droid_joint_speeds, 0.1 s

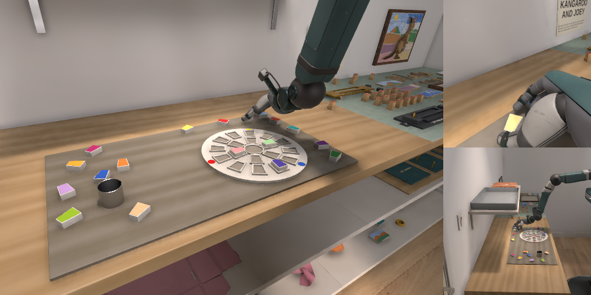R joints 12 90 74 -42 60, 724 -108 29, 63 40 -67, 56 -83 3, 25, tips 15 19 125, 16 75 126, 6 43 74. Torso joints 860. Base. Camera 134 352 318, 74 -46 -48, -51 -86 4

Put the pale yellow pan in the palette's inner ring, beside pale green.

[0.00, 0.07, -0.08, 0.01, 0.00, 0.83, 0.000, 0.000, 0.000, 0.000, 0.000, 0.000, 0.000, 0.000, 0.000, 0.000, 0.000, 0.000, 0.00]
